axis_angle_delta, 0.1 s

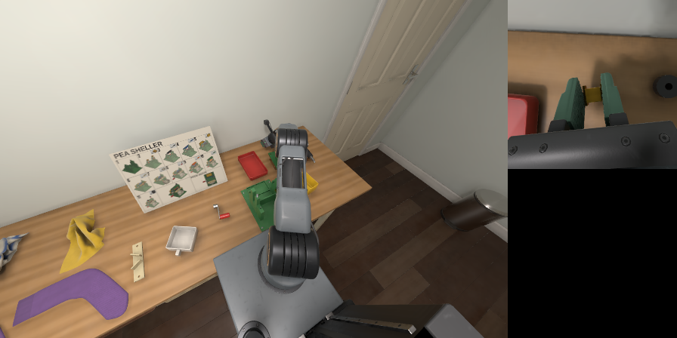R 670 -292 48, 63 13 -77, 21 -98 1, 23. Base. Camera 8 131 756, 56 -29 -78, -46 -89 0

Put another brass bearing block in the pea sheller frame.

position: -1.9 1.5 1.8; rotation: -0.58 0.36 0.73 10.3; gripper: 0.0
base: 0.0 0.0 0.0
